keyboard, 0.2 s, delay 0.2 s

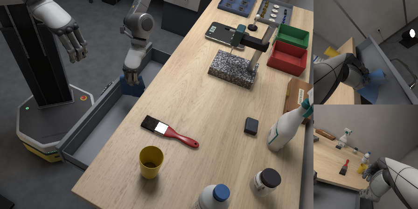R -197 439 534, 16 98 -7, 73 -17 -66, 32, tips 15 27 134, 25 75 135, 6 75 135, -11 75 131. L -42 703 701, 10 99 2, 32 -5 95, 0, tips 18 -47 133, 25 -61 136, 6 -65 135, -11 -58 131. Camera 1618, 7 78 63, 100 -9 0

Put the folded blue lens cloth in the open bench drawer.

L> a5 f26 s10 i3 e2 l1 x1
